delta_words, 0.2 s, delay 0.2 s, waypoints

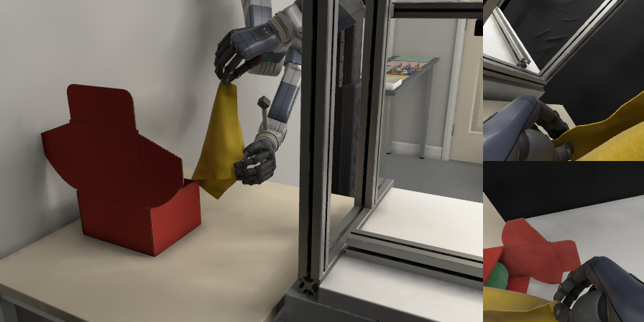R -35 192 1074, -59 75 31, -66 -21 -73, 0, tips 15 42 122, 21 56 125, 5 56 125, -13 52 122, -28 54 109. L -21 389 1047, -79 14 -60, -61 0 79, 0, tips 15 -42 122, 21 -55 125, 4 -58 125, -13 -53 122, -28 -55 109. Base. Camera 549, -1 34 94, 100 3 0

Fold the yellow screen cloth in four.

R away 1 tipaway 0t501507498i499496498m500499500r500501500l500500500 L right 1 up 1 away 2 cw 2 open 1t501496499i499503499m500500500r500499500l500499500 B500500500
